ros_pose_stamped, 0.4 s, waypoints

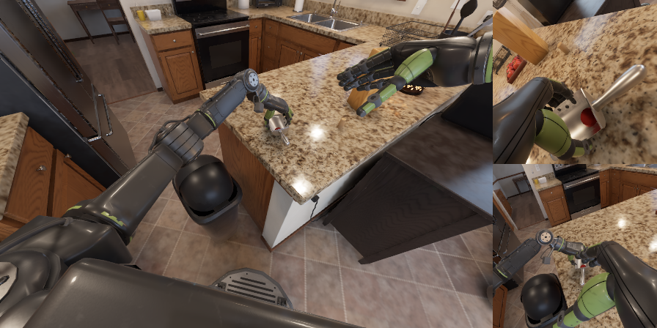R 437 -118 1223, -9 74 -67, 99 12 1, 96, tips 15 -12 123, 21 106 124, 4 106 125, -13 107 122, -28 104 102. L 668 5 952, 11 -9 -99, -35 93 -12, 61, tips 16 -10 124, 21 -85 125, 4 -86 125, -12 -88 122, -28 -87 109. Camera 100 14 1380, 62 13 -77, 20 -98 0
right_pose: {position: {x: 0.4372, y: -0.1183, z: 1.2226}, orientation: {x: -0.604, y: -0.686, z: -0.271, w: 0.302}}
right_gripper: {position: 0.0960}
right_thumb: {thumb_x: 0.0149, thumb_y: -0.0120, thumb_z: 0.1231}
right_index: {index_x: 0.0211, index_y: 0.1056, index_z: 0.1242}
right_middle: {middle_x: 0.0039, middle_y: 0.1063, middle_z: 0.1253}
right_ring: {ring_x: -0.0126, ring_y: 0.1067, ring_z: 0.1216}
right_little: {little_x: -0.0282, little_y: 0.1043, little_z: 0.1022}
left_pose: {position: {x: 0.6683, y: 0.0051, z: 0.9519}, orientation: {x: -0.181, y: 0.981, z: -0.053, w: 0.047}}
left_gripper: {position: 0.0606}
left_thumb: {thumb_x: 0.0160, thumb_y: -0.0096, thumb_z: 0.1243}
left_index: {index_x: 0.0209, index_y: -0.0845, index_z: 0.1249}
left_middle: {middle_x: 0.0038, middle_y: -0.0858, middle_z: 0.1252}
left_ring: {ring_x: -0.0124, ring_y: -0.0881, ring_z: 0.1217}
left_little: {little_x: -0.0276, little_y: -0.0868, little_z: 0.1093}

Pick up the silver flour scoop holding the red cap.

right_pose: {position: {x: 0.4370, y: -0.1183, z: 1.2227}, orientation: {x: -0.604, y: -0.686, z: -0.271, w: 0.301}}
left_pose: {position: {x: 0.6682, y: 0.0050, z: 0.9952}, orientation: {x: -0.181, y: 0.981, z: -0.053, w: 0.048}}
left_gripper: {position: 0.0460}
left_thumb: {thumb_x: 0.0167, thumb_y: -0.0437, thumb_z: 0.1175}
left_index: {index_x: 0.0207, index_y: -0.0649, index_z: 0.1224}
left_middle: {middle_x: 0.0039, middle_y: -0.0750, middle_z: 0.1234}
left_ring: {ring_x: -0.0117, ring_y: -0.0824, ring_z: 0.1216}
left_little: {little_x: -0.0275, little_y: -0.0862, little_z: 0.1091}
